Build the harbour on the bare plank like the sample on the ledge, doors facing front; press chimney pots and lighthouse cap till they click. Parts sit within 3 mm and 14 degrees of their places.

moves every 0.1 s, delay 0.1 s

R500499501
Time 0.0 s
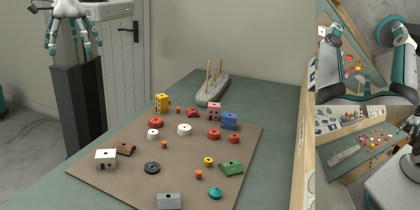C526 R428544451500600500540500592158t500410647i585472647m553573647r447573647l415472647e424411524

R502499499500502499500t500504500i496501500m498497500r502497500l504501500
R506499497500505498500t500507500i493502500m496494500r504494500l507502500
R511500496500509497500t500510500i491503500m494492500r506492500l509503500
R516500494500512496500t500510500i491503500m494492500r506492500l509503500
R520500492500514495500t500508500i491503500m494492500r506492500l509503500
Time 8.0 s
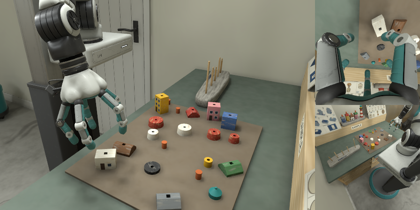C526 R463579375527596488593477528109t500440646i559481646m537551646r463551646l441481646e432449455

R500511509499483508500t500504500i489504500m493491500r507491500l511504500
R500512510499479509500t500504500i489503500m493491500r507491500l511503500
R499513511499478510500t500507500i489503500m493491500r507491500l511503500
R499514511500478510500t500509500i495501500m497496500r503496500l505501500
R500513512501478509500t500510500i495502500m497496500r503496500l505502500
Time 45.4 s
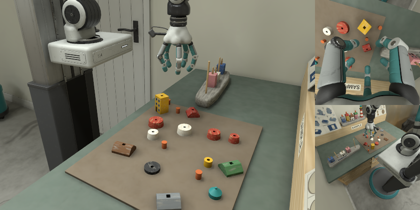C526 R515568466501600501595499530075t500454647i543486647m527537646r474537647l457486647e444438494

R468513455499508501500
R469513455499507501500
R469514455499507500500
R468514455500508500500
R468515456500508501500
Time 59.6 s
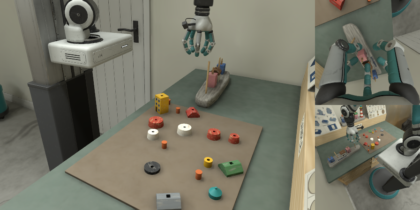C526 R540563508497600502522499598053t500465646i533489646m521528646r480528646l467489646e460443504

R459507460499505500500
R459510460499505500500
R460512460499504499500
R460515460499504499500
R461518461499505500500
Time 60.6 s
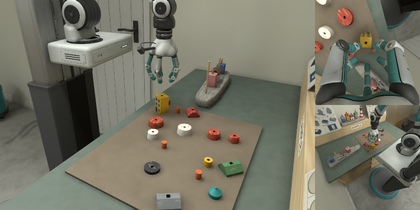C526 R504580472500600501536499593055t500464647i534489647m521528647r479528647l466489647e444438494

R495508496499501500500
hold
R499500499
hold
hold
hold
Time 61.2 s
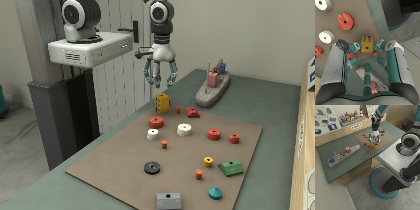C526 R502583470500600500537500593055t500464647i534489647m521528647r479528647l466489647e446438493

hold
R499500500
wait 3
R499505500
R499511499
R499518499
R500522499
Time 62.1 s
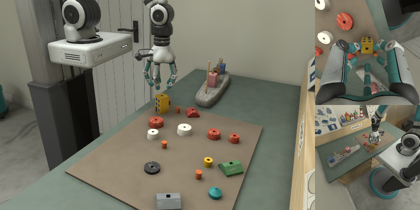C526 R502585470500600500537500593055t500464647i534489647m521528647r479528647l466489647e448439492

R499523499
R499521499500501500500t500503500i497501500m498498500r502498500l503501500
R498516500t500506500i494502500m496495500r504496500l506502500
R498510500t500506500r504495500
R498504500t500506499i494502499m497495499r504495499l506502499
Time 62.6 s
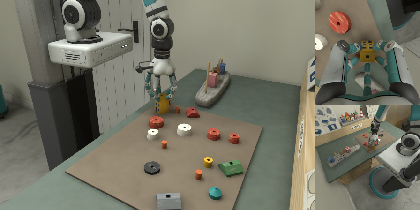C526 R502596470500600500538500592050t500467647i532490647m519526647r480527647l469490647e459444487

Rt500506499i494502499m497495499r504495499l506502499
Rt500502499i498501499m499499499r501498499l502501499
Rt500504498i494502497m496495497r504494497l506502497
Rt500506497i492503496m494493496r505492496l508503496
Ri493503497
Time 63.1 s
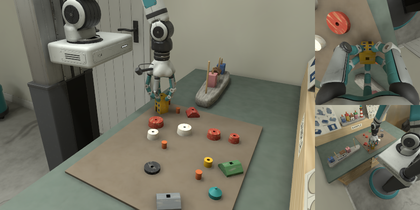C526 R502598470500600500538500592042t500472647i528491647m517523647r483524647l472491647e460444487

R499498500
R500490500
R502481503
R509475510
R516473519500502500500
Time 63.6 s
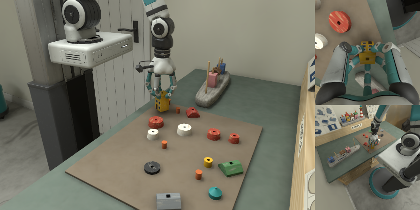C526 R503594470500600500538500592041t500472646i526491646m517523646r483524647l473491646e457442489

R524473528500506500500
R530473534500509500500i495504498
R533474537501512500500
R534475538501514500500
R534477539501515500500
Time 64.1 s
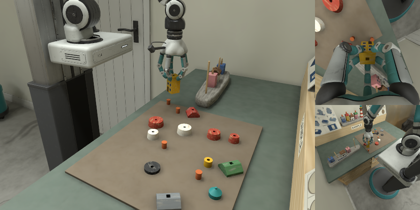C526 R516580485500600499549501587041t500472646i526491646m517523646r483524647l473491646e452440497

R535478539501514500500
R535479539500514499500
R535480540500515499500
R535480540501515500500
R535482540501515500500
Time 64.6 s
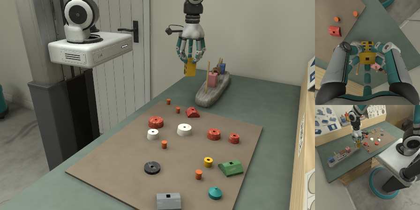C526 R536569507500600499571501571041t500472646i526491646m517523646r483524647l473491646e457441503

R535483540501515499500
R535484541500514499500
R536484541500514500500i496505498m494494497r505492496
R536486541501515500500
R536489541501515499500
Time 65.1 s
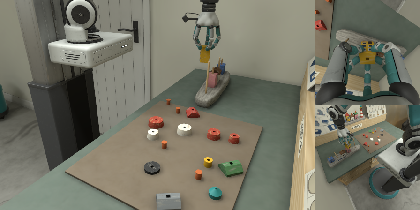C526 R555560529499600499587501549041t500472646i526491646m516523646r483524647l473491646e468448511

R536491541500514499500
R534494539500513499500
R530499535501512499500
R523504526501510499500
R516507518500508500500
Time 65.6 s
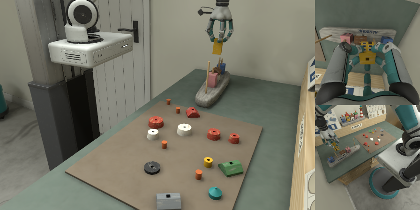C526 R574557550499600499597501525041t500473646i526492646m516523646r483524647l473491646e483460521

R508507510500505500500
R503505505
R500501501
R499499500501500499500
hold
